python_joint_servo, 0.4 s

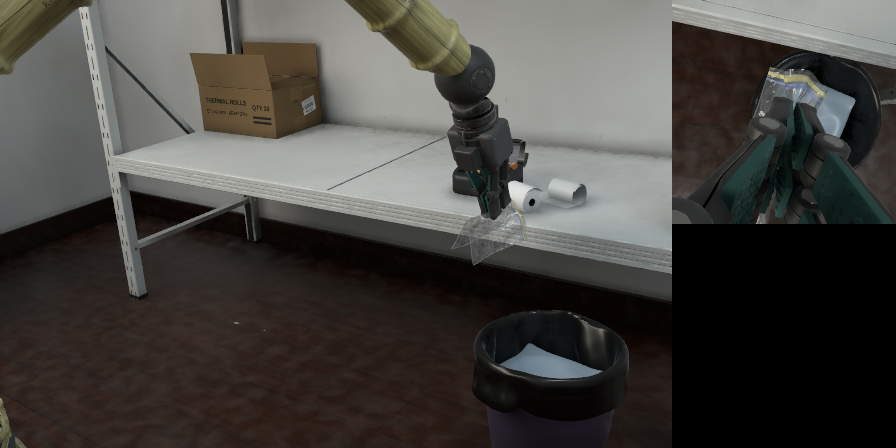R joints 137 30 -12 83 -6 -29 -22, 842 -632 491, 35 -3 -94, -9 -100 0, 2. Torso joints 149. Camera -221 -1167 892, 73 60 -34, 61 -79 -7
arm.servo_j([2.388, 0.523, -0.215, 1.442, -0.111, -0.510, -0.376])
arm.gripper.move(0.002)
torso.move(0.149)

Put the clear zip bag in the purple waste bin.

arm.servo_j([2.242, 0.664, -0.125, 1.304, -0.153, -0.511, -0.527])
arm.gripper.move(0.000)
